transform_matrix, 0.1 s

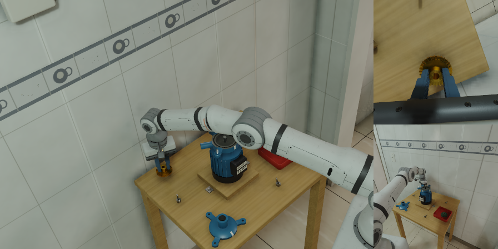R 813 14 46, 0 0 -100, 66 75 0, 22. Base. Camera 43 847 1210, 46 -60 -65, -85 -52 -11
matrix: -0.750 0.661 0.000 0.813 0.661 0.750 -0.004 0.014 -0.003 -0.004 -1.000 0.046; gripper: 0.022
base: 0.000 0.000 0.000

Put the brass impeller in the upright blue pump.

matrix: -0.805 0.593 0.000 0.811 0.593 0.805 -0.005 0.013 -0.003 -0.004 -1.000 0.099; gripper: 0.000
